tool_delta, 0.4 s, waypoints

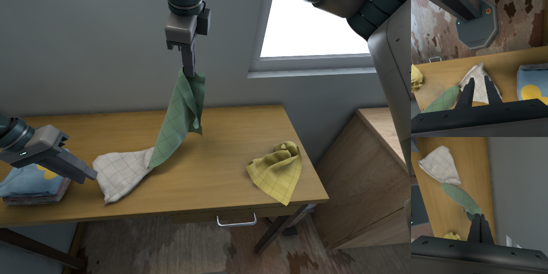R -40 279 473, -2 96 29, 21 -28 94, 3. L -319 475 273, 38 93 2, -92 38 -7, 30. Base. Head -5 49. Camera 1420, 0 75 66, 100 0 0

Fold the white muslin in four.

R482532500490503489503 B500500500 E500500
